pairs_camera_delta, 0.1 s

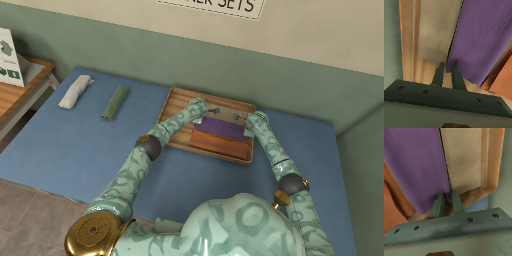R 287 -2 1020, 6 11 99, 23 -97 9, 19. L 41 -67 1039, 7 9 99, -21 98 -7, 19. Base. Camera 874, 5 -53 -85

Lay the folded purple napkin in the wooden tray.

R: position x=+1 y=-3 z=+4 rotation rx=+1.5 ry=+0.4 rz=-0.2 grip=+1 | L: position x=+2 y=-3 z=+3 rotation rx=+2.2 ry=+0.4 rz=-0.1 | base forward=+0 left=+0 turn_left=+0.0
